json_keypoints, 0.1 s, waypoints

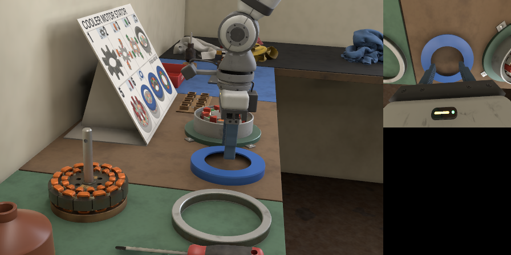R 512 -65 49, 1 0 -100, 1 -100 0, 58. Camera 581 747 382, 1 -94 -34, -100 -2 5
{"arm": {"points": [510.9, -65.2, 168.6, 511.3, -26.3, 48.6, 511.9, -104.1, 48.6]}}

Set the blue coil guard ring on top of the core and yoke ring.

{"arm": {"points": [510.4, -65.8, 150.4, 510.6, -26.8, 30.4, 511.2, -104.6, 30.3]}}
